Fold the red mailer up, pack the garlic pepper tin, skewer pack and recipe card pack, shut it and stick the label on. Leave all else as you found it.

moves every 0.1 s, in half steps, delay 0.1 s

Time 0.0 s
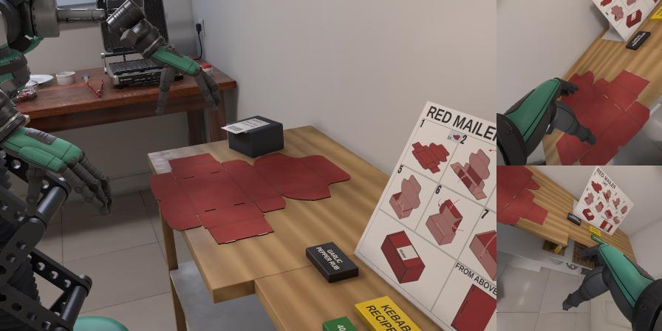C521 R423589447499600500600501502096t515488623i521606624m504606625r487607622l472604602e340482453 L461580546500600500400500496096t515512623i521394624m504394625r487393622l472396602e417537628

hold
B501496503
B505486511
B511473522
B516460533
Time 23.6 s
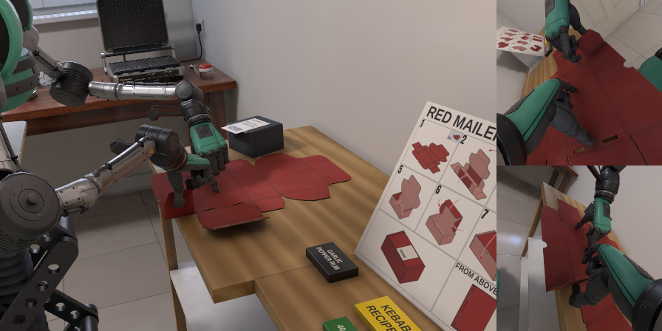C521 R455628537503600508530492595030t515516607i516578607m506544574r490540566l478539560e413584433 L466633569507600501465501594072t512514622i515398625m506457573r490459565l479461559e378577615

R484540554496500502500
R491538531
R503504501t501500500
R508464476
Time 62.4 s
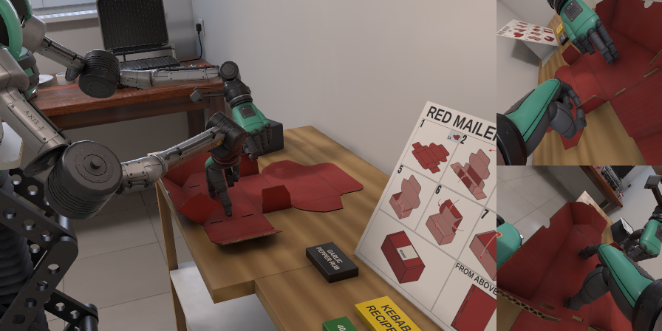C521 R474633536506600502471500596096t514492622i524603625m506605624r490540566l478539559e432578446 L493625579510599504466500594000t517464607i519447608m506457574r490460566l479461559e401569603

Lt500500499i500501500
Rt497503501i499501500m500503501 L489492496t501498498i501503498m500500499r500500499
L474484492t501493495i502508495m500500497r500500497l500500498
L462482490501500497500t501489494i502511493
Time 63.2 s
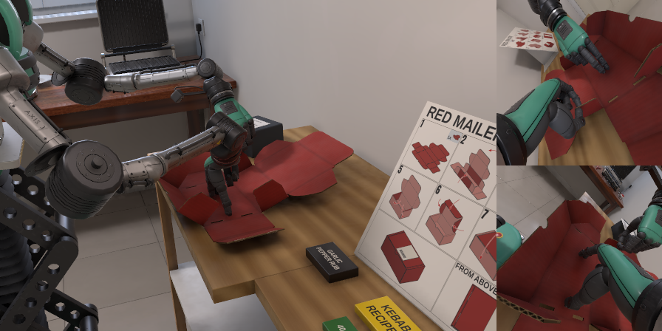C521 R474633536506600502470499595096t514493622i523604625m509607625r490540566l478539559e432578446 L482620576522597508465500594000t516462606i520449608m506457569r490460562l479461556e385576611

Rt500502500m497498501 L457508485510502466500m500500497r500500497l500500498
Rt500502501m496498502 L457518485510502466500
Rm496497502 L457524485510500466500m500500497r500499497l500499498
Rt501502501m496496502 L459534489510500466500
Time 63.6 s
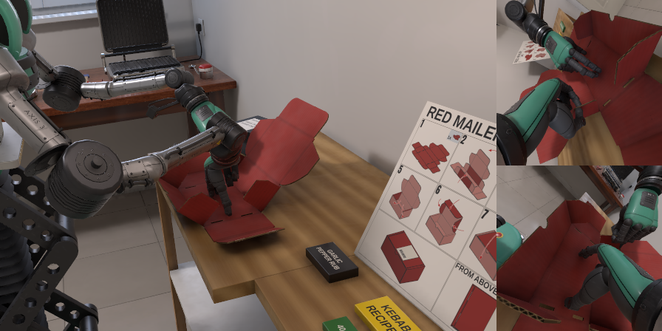C521 R473633536506600503469499595096t513493623i523604625m508607625r490540566l478539559e432578447 L475620573545588515466502594000t517462606i519449608m506457566r491460559l479460554e369580615

L464540489511500468500
Rt502502500m497495501 L477534493508500479500t502489495m500499498r499499499l500499498
Rt503502501m497495501
Rm497494501 L504514505502500499500
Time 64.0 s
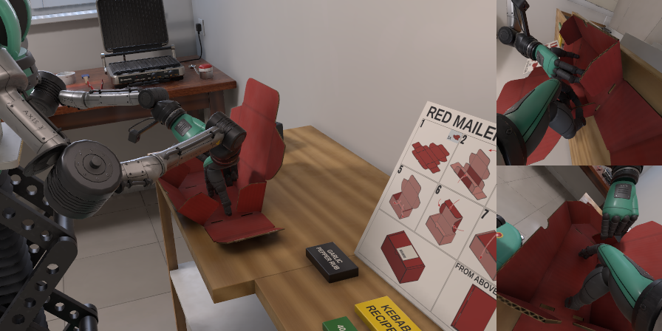C521 R473633536506600503469499595096t513492622i523603625m506607625r490540566l478539559e432578447 L470624571559578519467503594000t517463605i519449608m506456563r490459557l478459551e358582616

Rt504502501 Lm500499499r500499499l500499499
Rm497494501
Rt505502500m498494501 L504514505
hold
Rt505502501m499494502
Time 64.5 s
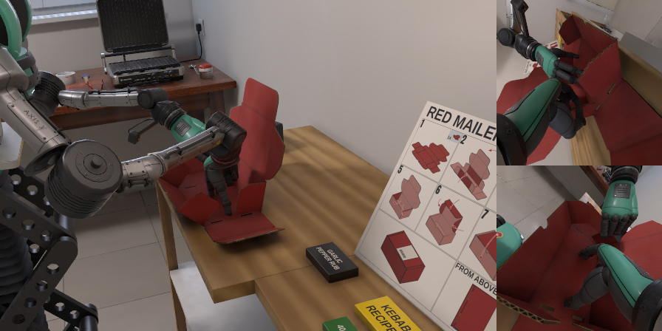C521 R474633536506600503469499595096t514492623i523604625m505604625r490540566l478539559e432578447 L470624571559578519467502594000t517463605i519449608m506455562r490458556l478458551e358582616

hold
Rm500495502
Rm500495501
hold
Rt505502500m501495501 L498516501
L492518497500500500500
L488522494
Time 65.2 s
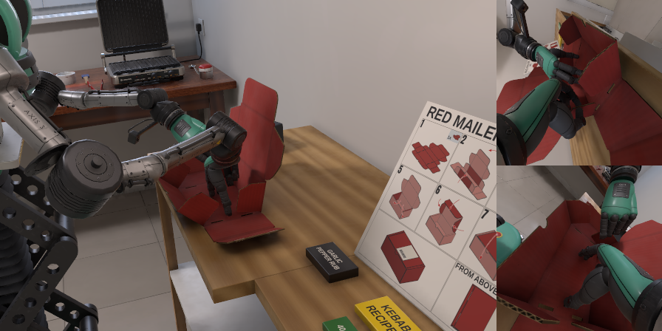C521 R474633536506600503469499595096t515492623i523603625m505604625r490540566l478539559e432578447 L469624571559578519467502594000t517463606i519449608m506455562r490458556l478458551e357582616

L491524495
L495520498
hold
Li503512491r500499500
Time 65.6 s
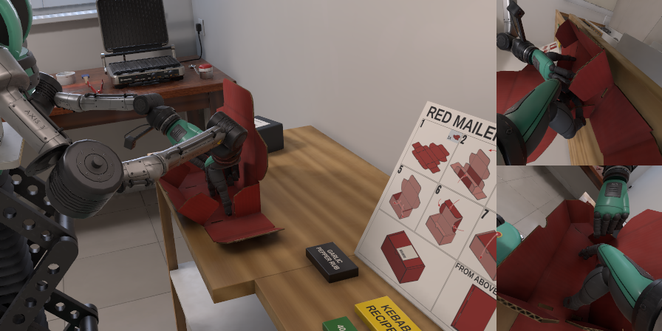C521 R474633536506600503470499595096t515492623i523603625m506604625r490540566l478539559e432578447 L467627570560578519467503594000t517463606i519449608m506455562r490458556l478458551e355582615

hold
Rm501495502
Lt502491496i503511492
R499518494 Lt501496499i501505497
R498514492 Lt500501500i500499500
R498510492496500502500m500494501
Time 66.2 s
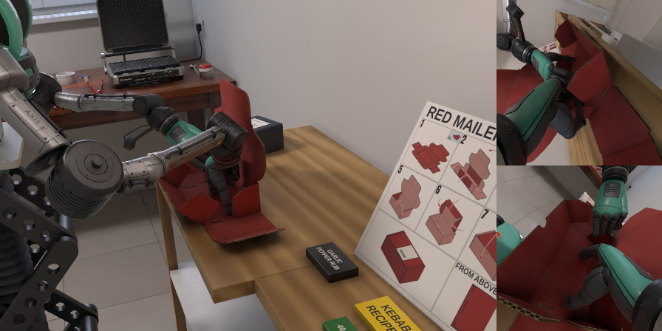C521 R474632536506600503470499595096t516493623i523603625m506605626r490540566l478539559e432578446 L467627570560578519467503594000t517463606i519449608m506455562r490457556l478458550e355582615

R498506492496498502500t503501501 L503506501t500502500i500498500
R500502491 Lt500503500i500498500
R500500491498498501500 L502498499t500506500i499491500m500501504r500501502l500501501
R499496494t500499500 Lt499511501i498486500m500501506r500500504l501502505
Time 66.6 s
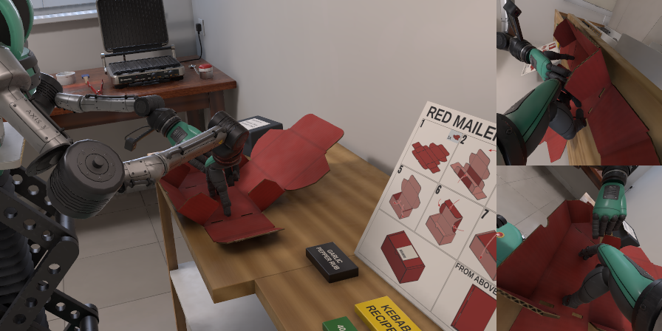C521 R474632535505600502469499595094t518494624i523603625m506601626r490540566l478539559e433577446 L467628570559578519467502594002t517466606i519445608m506455563r490457556l478458551e355582615

R500494496498498501500t497503502i500497501m500497500 L500498500r500501504l500502504
R501486497t497511501i500491501m500496499 L503486505500498500500t500505501m500500506r500502506l501502506
R502480499t497514501i500486501m500492499 L505468511500494500500t501500500m500500506r500502505
R500478500t499509499m500490499 L506458513501492502500r500501504l501500504
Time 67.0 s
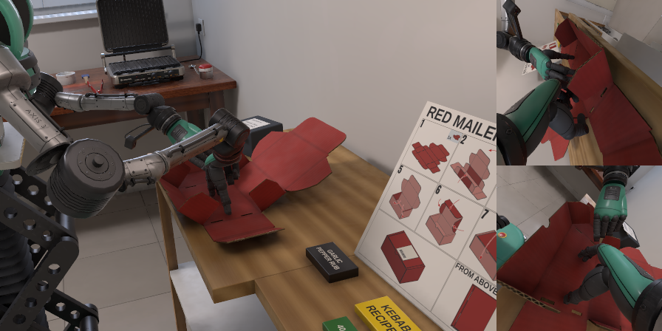C521 R474630534505600502468500595077t516503625i523594626m506595626r490540566l478539559e433577445 L468624571559578520465502594015t517475607i517433608m506456571r490460563l479461557e356582616

R500478500t499507499i500491499m500488500 L504454513501494502500t500501500i500498500m500500503l500500502
R500478500t500509499i500491499m500488500 L496442520498496505500t499507501i499493499r500500502
R500478500t500511500i500490500m500488500 L484424527496498511500t499508501i499492499l500500501
R498486501t500511500i501488500m500488500e515482489 L484440523t499506500
